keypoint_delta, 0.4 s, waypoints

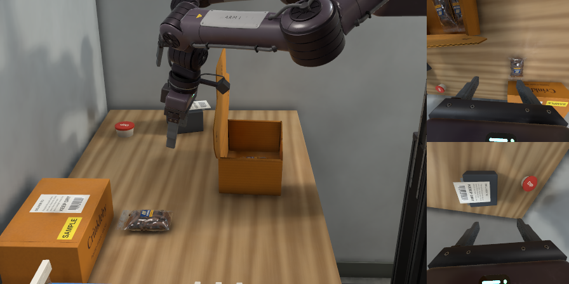R -143 491 1684, -24 93 28, -93 -14 -34, 84. L -93 492 1117, -17 97 18, -22 14 -96, 84. Base. Camera 1501, -1 42 91, 100 2 0

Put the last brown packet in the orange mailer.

R502499499 L502499499500500500500500500 B517494515
